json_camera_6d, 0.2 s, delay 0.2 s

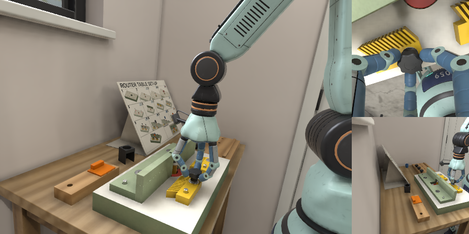R 49 137 522, -10 97 23, 97 5 24, 30, tips 0 -23 146, 20 11 146, -20 11 146. Base. Camera 312, 10 -97 -23
{"arm": {"position": [0.049, 0.137, 0.522], "rotation": [-0.217, -0.246, 0.944, 0.971, 0.047, 0.236], "gripper": 0.030, "thumb": [0.000, -0.023, 0.146], "index": [0.020, 0.011, 0.146], "middle": [-0.020, 0.011, 0.146]}, "base": [0.000, 0.000, 0.000]}

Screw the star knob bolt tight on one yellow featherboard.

{"arm": {"position": [0.049, 0.136, 0.522], "rotation": [0.066, -0.222, 0.973, 0.992, 0.116, -0.041], "gripper": 0.015, "thumb": [0.000, -0.011, 0.141], "index": [0.004, 0.004, 0.138], "middle": [-0.004, 0.002, 0.138]}, "base": [0.000, 0.000, 0.000]}
